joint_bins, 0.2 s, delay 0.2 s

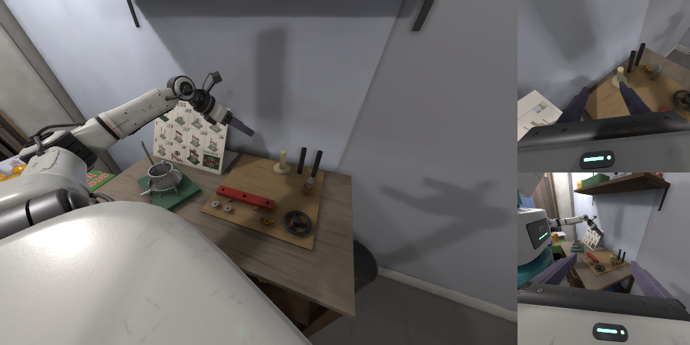R joints 20 51 30 104 -50 97 -35, 376 -294 410, 22 96 -19, 97 -23 -6, 128. L joints -2 79 15 93 -89 57 -16, 546 520 237, 72 -18 -67, -23 -97 0, 74. Torso joints 374. Base. Head 43 41. Camera 131 57 551, 55 51 -66, 68 -73 0

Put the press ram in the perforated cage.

128 128 128 128 128 128 128 255 165 102 99 121 102 134 131 132 128 128 128 128 128 128
